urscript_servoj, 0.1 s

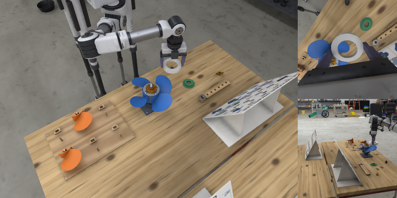R joints 49 106 -76 118 -69 94 -78, 632 96 205, 0 1 -100, 50 86 1, 93. Torso joints 638. Base. Camera 1177 -411 952, -48 32 -82, 57 82 -1
servoj([0.8560, 1.8549, -1.3201, 2.0645, -1.2000, 1.6398, -1.3555])
rq_move(40)
set_torso([0.638])
set_base([0.000, 0.000, 0.0000])

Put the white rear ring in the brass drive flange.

servoj([0.9920, 1.8634, -1.2878, 2.0511, -1.1764, 1.6674, -1.4923])
rq_move(63)
